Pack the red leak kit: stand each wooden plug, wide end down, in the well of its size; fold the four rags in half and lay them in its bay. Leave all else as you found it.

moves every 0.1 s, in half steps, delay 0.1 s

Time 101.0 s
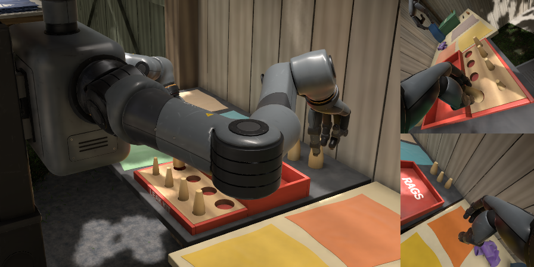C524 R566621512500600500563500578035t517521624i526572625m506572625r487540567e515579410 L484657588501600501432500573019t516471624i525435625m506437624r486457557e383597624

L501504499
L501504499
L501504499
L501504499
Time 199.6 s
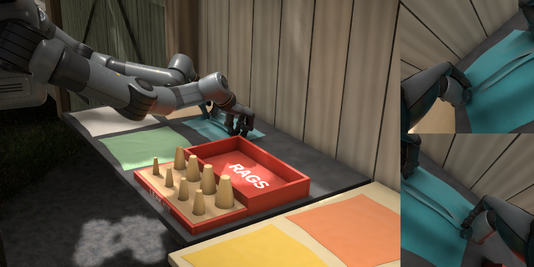C524 R531676651502600501586498552000t516528623i523542622m506545622r487540564e459613564 L507676692501600500414501449000t518458621i524443624m506446624r486457556e396624695

Rm500491495r500500497
Rt504531489r500500497
Rr500500497
Rm500490495
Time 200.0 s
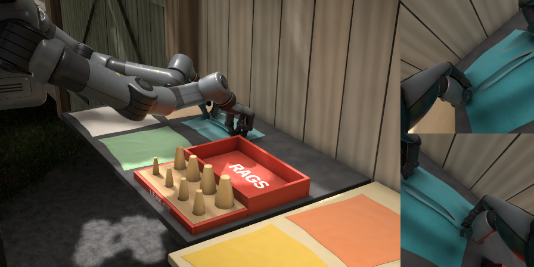C524 R531676651502600501586498552000t516529623i523543622m506545622r487540560e459613564 L507676692501600500414501449000t518458621i524443624m506446624r486457556e396624695

Rm500490494r500501498
Rt504531488
Rm500490494r500501499
Rr500501499
Rr500501499
Rr500501499
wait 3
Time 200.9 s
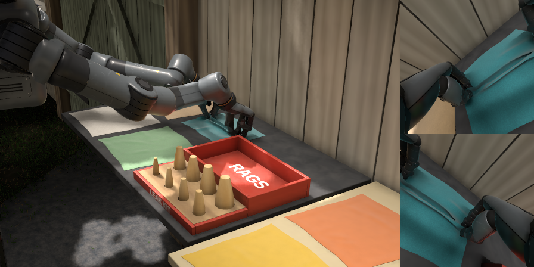C524 R531676651502600501585498552000t516529624i523543622m506544623r486543557e459613564 L507676692501600500414501449000t518458621i524443624m506446624r486457556e396624695

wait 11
R503504500t504530489i499490495
R503498500499502501500t502521493i500501499m500501498r500499502
R503494500t501501499i502520503m500520502r500499505
R503490500t500486501i503529503m500532503r500497507
R504486502t500480501i503528501m500527501r500498507
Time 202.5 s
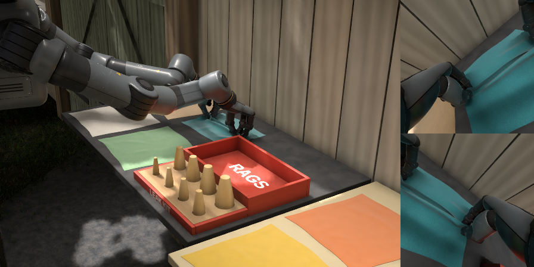C524 R531675651501600500586499551006t517533622i524555624m506556624r487541560e459613564 L507676692501600500414501449000t518458621i524443624m506446624r486457556e396624695

R504484504t500484501i502518500m500517500r500499505
R505486506
R508488506t500499500
R507494504
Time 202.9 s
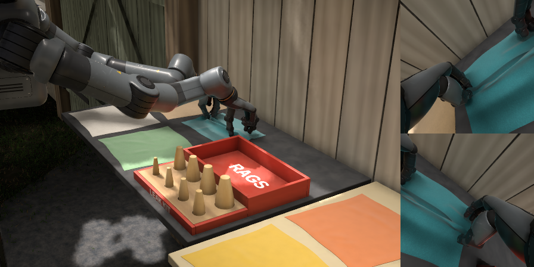C524 R532672651501600500586499551048t517514624i526578625m506579625r487540566e460612564 L507676692501600500414501449000t518458621i524443624m506446624r486457556e396624695

R506500503r500500501
R504504502
R503504500
R501508501
